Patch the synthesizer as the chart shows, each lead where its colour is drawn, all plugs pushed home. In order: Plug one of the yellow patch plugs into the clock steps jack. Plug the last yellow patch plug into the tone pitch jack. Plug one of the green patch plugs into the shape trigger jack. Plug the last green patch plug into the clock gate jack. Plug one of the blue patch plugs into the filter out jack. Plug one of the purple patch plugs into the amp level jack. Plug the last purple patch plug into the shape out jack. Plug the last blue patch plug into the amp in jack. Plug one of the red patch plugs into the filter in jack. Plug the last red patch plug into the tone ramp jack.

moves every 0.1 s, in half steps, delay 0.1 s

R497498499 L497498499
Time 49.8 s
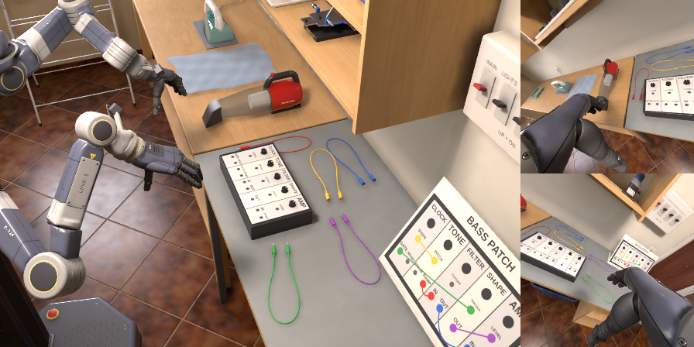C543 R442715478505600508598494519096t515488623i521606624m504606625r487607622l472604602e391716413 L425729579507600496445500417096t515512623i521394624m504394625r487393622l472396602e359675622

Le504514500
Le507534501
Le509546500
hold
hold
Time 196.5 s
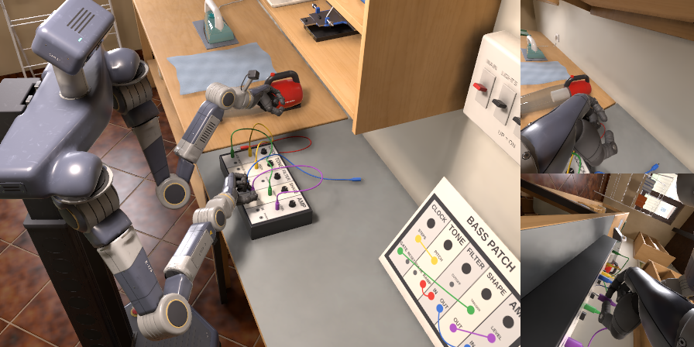C543 R486779537583530547451502587000t518535606i519555608m507546562r490543555l478542550e439759416 L509746593578562493491500400009t518470606i518436607m506457574r490460566l479461559e428766523

hold
hold
R500500500
R500504500
R498506501
R496508502
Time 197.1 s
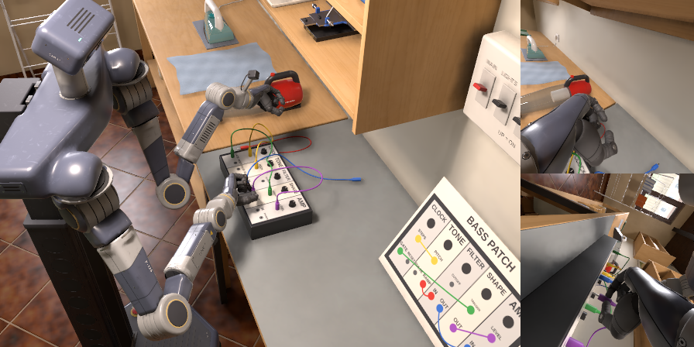C543 R487779537583530547451502587000t518535606i519555608m507546562r490543555l478542550e439759416 L509746593578562493491500400009t518470606i518436607m506457574r490460566l479461559e428766523

R496510500
R496510500
R496508500t500510495i502489493m500499500r500500501
Rt501513494i503487491
Rt502515492i502485489
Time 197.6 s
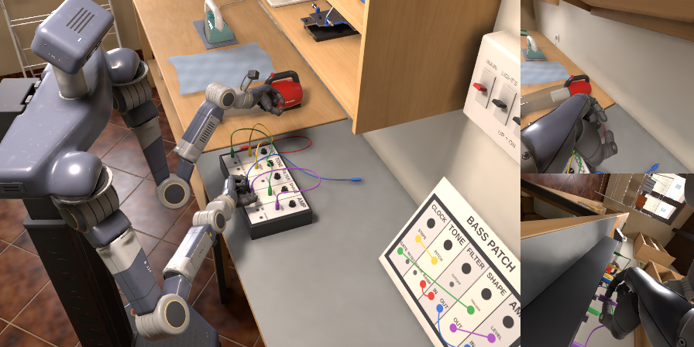C543 R486781537583530547450501587000t517536606i521556609m507545562r490543556l478542550e438760416 L509746593578562493491500400009t518470606i518436607m506457574r490460566l479461559e428766523

R501504497500502500500t503517491i501482487
Rt504519489i503481485
Rt505521487i505479484
Rt505522486i505479483
R497502499
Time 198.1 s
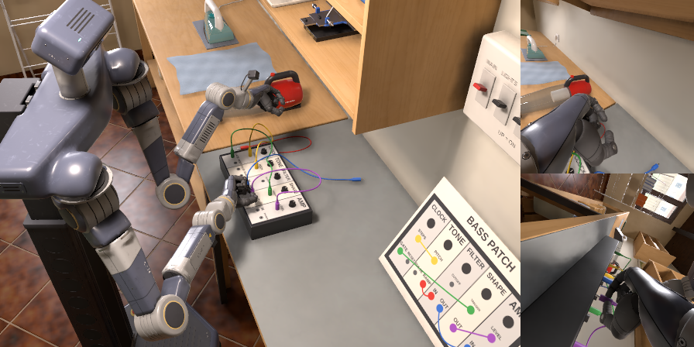C543 R486781537583530546451501587000t516536606i519556608m507545562r490543556l478542550e437760417 L509746593578562493491500400009t518470606i518436607m506457574r490460566l479461559e428766523

hold
hold
R497508499
R499514498
R498518496
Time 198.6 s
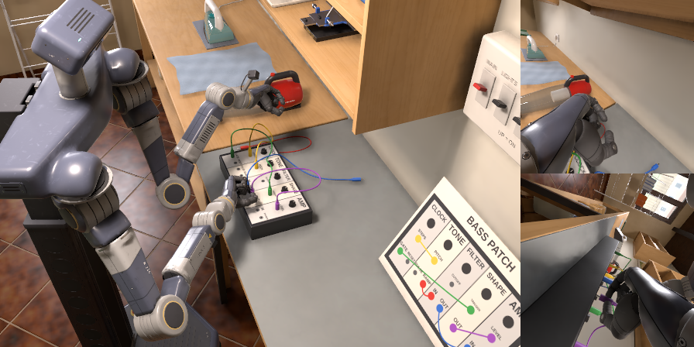C543 R486782537583530546451501587000t516536606i519556608m507545562r490543556l478542550e436760416 L509746593578562493491500400009t518470606i518436607m506457574r490460566l479461559e428766523

R498518496
R500520496
R500522496
R500522496
hold
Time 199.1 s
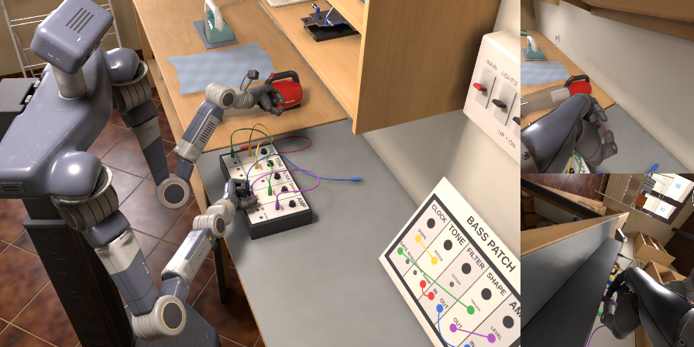C543 R486784536583529547451501587000t515536606i518556608m507545562r490543556l478542550e436761416 L509746593578562493491500400009t518470606i518436607m506457574r490460566l479461559e428766523

R501510497
R499504498
hold
R499504498
hold
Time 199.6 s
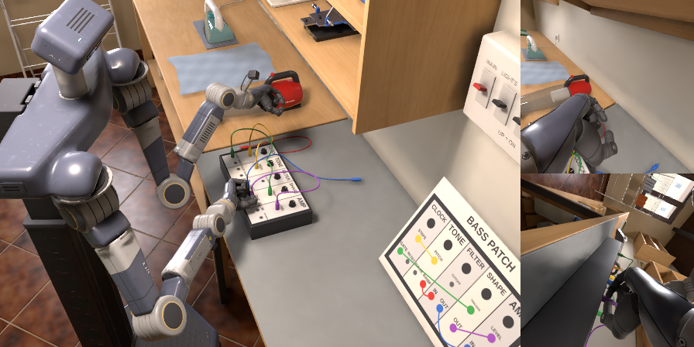C543 R486784536583530547451501587000t516536606i519556608m507545562r490543556l478542550e436761416 L509746593578562493491500400009t518470606i518436607m506457574r490460566l479461559e428766523

hold
hold
R500498500
R498494501
R498494501
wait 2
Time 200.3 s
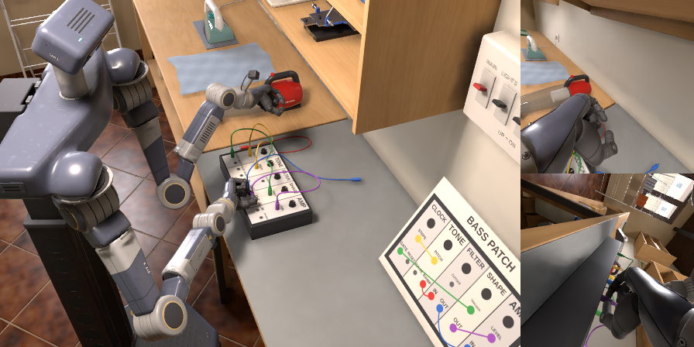C543 R486783537583530546451501587000t517536606i519556608m507545562r490543556l478542550e436761417 L509746593578562493491500400009t518470606i518436607m506457574r490460566l479461559e428766523

hold
Rt504517490i504483488
Rt501506497i501493496
Rt500499500i500501500
Rt500498500i500502500
Rt500496501i500504500
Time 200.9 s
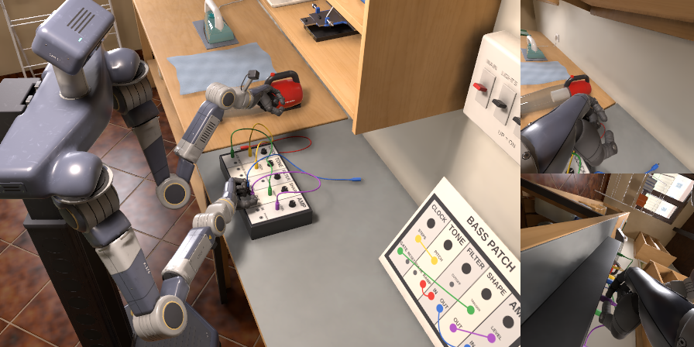C543 R486783537583530546451501587000t517535606i518556608m507545562r490543556l478542550e436761417 L509746593578562493491500400009t518470606i518436607m506457574r490460566l479461559e428766523

Rt499496500i499504500
Rt499494501i499507499m500499505r500498503l500498504
Rt500498500i499505500m500499506r500499503l500499503
Ri500503500m500500506r500498506l501498506
Rm499500506r500499503l500499502
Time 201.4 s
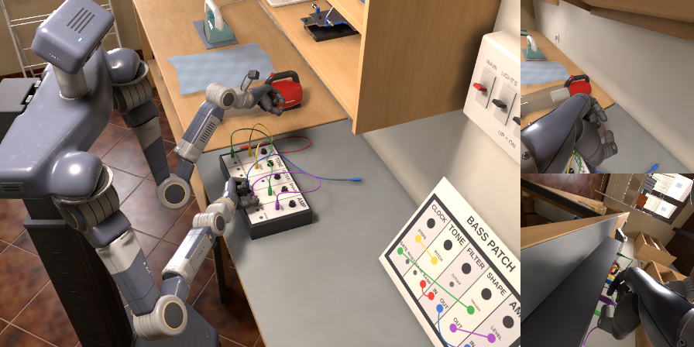C543 R486783537583530546451501587010t517529607i518564608m507544566r490542558l478541553e436761417 L509746593578562493491500400009t518470606i518436607m506457574r490460566l479461559e428766523

Rm499500506l501498504
Rr500500502
Rm500500502l501499503
Rm500500501
Rr500500502
Rl500501501
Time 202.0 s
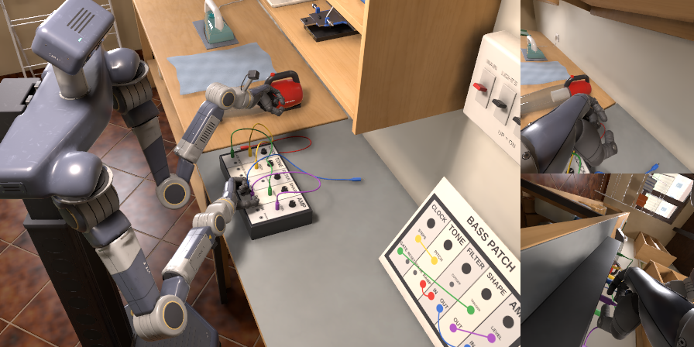C543 R486783537583530546451501587009t517530607i518564608m506543574r490541564l479538559e436761417 L509746593578562493491500400009t518470606i518436607m506457574r490460566l479461559e428766523

Rr500500502
Rr500499501
R498500501r500499501
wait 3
R491476496
R486450489
R487432475
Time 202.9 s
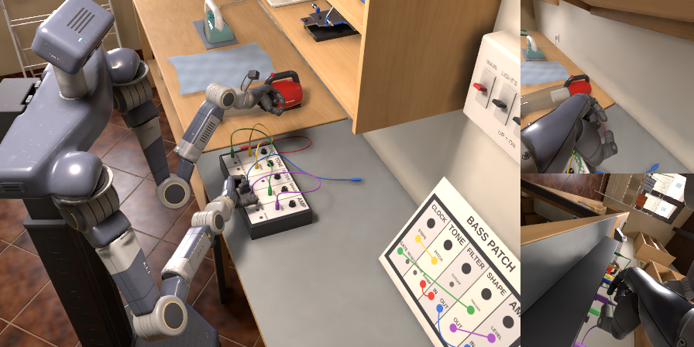C543 R485780536583530546451501587009t517530607i518564608m506543574r490540566l479539559e436760416 L509746593578562493491500400009t518470606i518436607m506457574r490460566l479461559e428766523

R492422462498502501500
R498428452495514512500e506474472
R504440449490526525500e497496495
R504454455488534533500e503512519
R507466461487538536500
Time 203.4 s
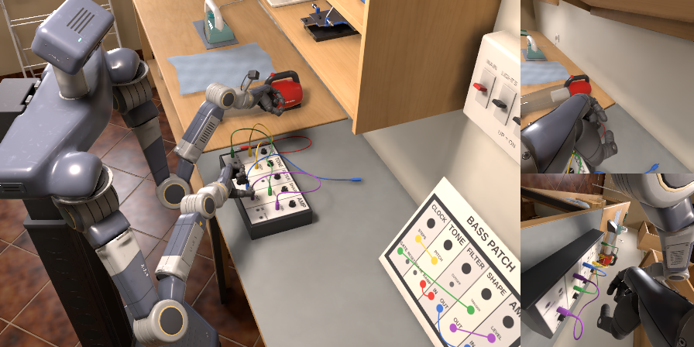C543 R485762524584543533463501593009t517530607i518564608m506543574r490540566l479539559e438754409 L509746592578562493491500400009t518470606i518436607m506457574r490460566l479461559e428766523

R509472464490540538500
R511474463493540539500 L502500499
R512476462496540540500 L517504489
R513476460497540539500 L538510479
R515478459500540540500 L558514469
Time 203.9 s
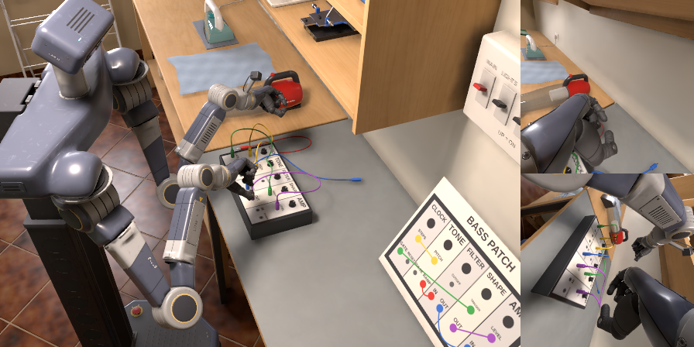C543 R487756513568573501498500600009t517530607i518564608m506543574r490540566l479539559e446755419 L512747591578562492490500400009t518470606i518436607m506457574r490460566l479461559e428765522

R515478459505540540500 L572518464
R515478459508540538500 L582520459501500506500
R516480456510540538500 L585520455502500517500
R516480456513540538500 L572514461503500532500
R515480454516538537500e508488494 L559508470505500545500
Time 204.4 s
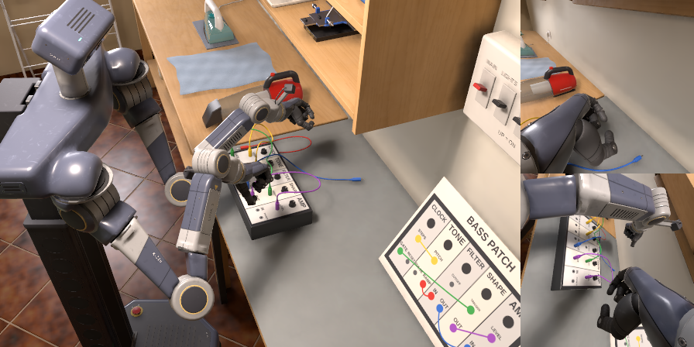C543 R491751500534593487535500594009t517530607i518564608m506543574r490540566l479539559e453751423 L533753581572569493490500400009t518470606i518436607m506457574r490460566l479461559e436758517

R515482454518538536500e501492488 L563510470505500542500
R516482452519540533500 L576518464504500531500
R514482453522538531500 L584530458502500517500
R514484453526538529500 L583542456
R513484451528538529500 L576560460
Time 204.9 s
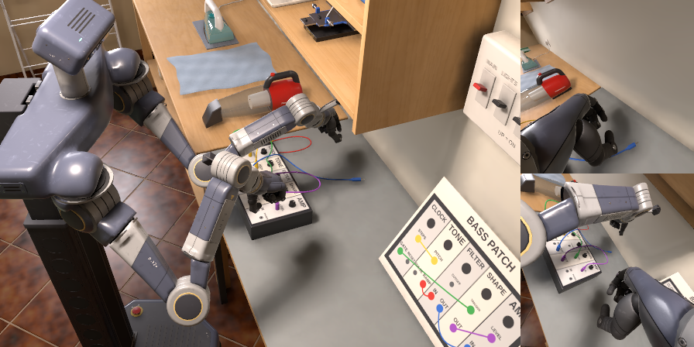C543 R494747488499600501566500575009t517530607i518564608m506543574r490540566l479539559e452750421 L553760571549587495491500400009t518470606i518436607m506457574r490460566l479461559e455742518

R513484451530538525500 L562578467
R512484452532538524500 L538588479
R511484450533538521500 L517590489e504514522
R511486450534540519500 L504584496
R509486451536540518500 L499570498
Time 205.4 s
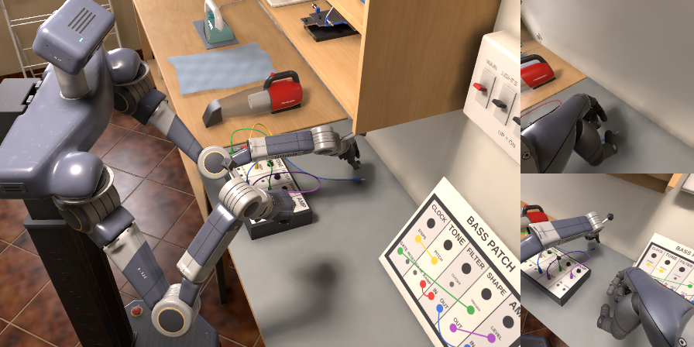C543 R498742475482592534589500546009t517530607i518564608m506543574r490540566l479539559e445755418 L566781565549587495491500400009t518470606i518436607m506457574r490460566l479461559e460742525

R506486450538538512500 L496554500
R506488450538538510500 L496542502
R506488450539538507500 L496522502
R508486449537536506500
R510484444529528504500
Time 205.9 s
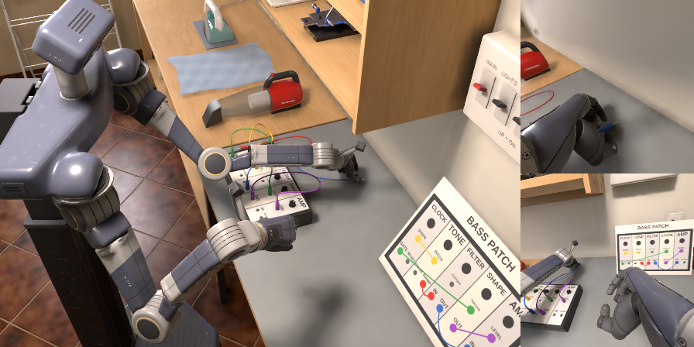C543 R501738463492571570599500511009t517530607i518564608m506543574r490540566l479539559e433764420 L566793565550587495490500400009t518470606i518436607m506457574r490460566l479461559e459746529

R511482441518518500500e487500488
R511482450509508500500e499490480
R508486462e508486480
R504492480
R500496496
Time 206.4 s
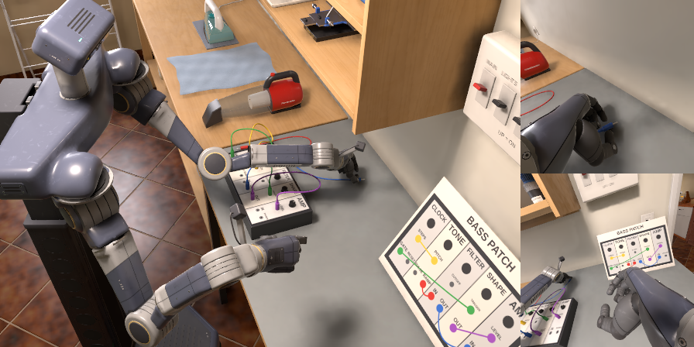C543 R504734450500562579600501499009t517530607i518564608m506543574r490540566l479539559e430764418 L566793565550587495490500400009t518470606i518436607m506457574r490460566l479461559e459745529

hold
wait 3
R497498504
hold
hold
hold
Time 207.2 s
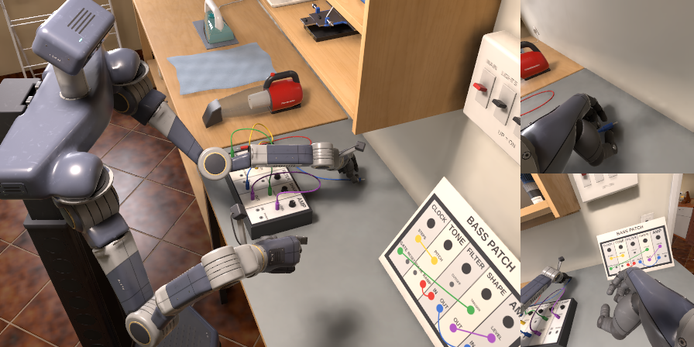C543 R504734450500562578600501500009t517530607i518564608m506543574r490540566l479539559e431764417 L566793565550587495490500400009t518470606i518436607m506457574r490460566l479461559e459746529

L497510513
L496524524500498500500
L496534524
L496536515
L497532508
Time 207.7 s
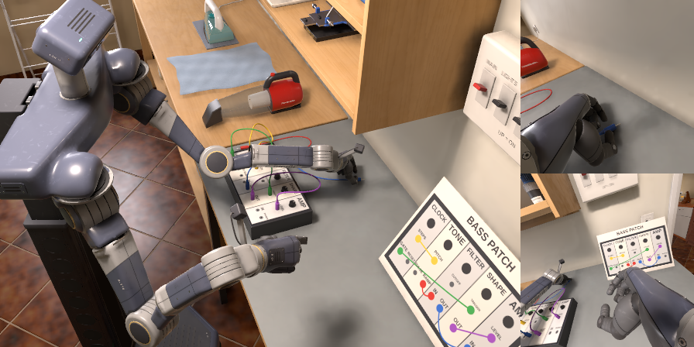C543 R504734450500562578600501500009t517530607i518564608m506543574r490540566l479539559e431764417 L565798569549587496491500400009t518470606i518436607m506457574r490460566l479461559e460746532

L497524504
hold
L496502502
hold
hold
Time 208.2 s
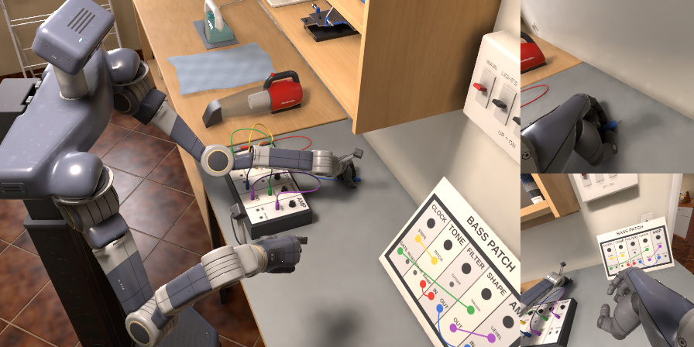C543 R504734450500562579600501500009t517530607i518564608m506543574r490540566l479539559e431764417 L565803569550587496491500400009t518470606i518436607m506457574r490460566l479461559e460747534

hold
Lt500496500i501504500
Lt500495500
Li501504500
Li500504500
Li500504500
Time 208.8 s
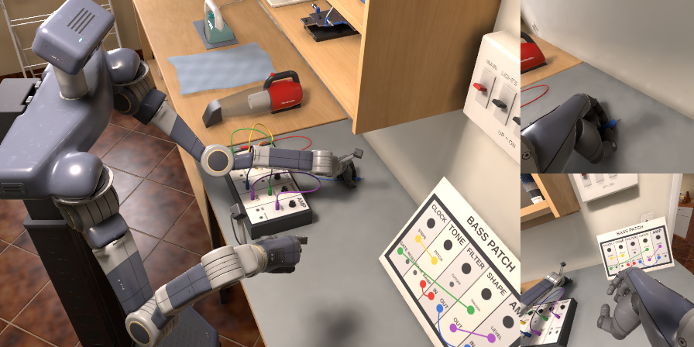C543 R504734450500562579600501500009t517530607i518564608m506543574r490540566l479539559e431764417 L565803569549587496491500400003t518466606i519440607m506457574r490460566l479461559e460747534

Lt499503500i499500500
Lt500493496i501508496m500500499r500500499l500499499
Lt502484490i504516490m500500497r500500497l501500497
Lt503477486i505521486
Lt503482490i504517489m500500497r500500497l501499497
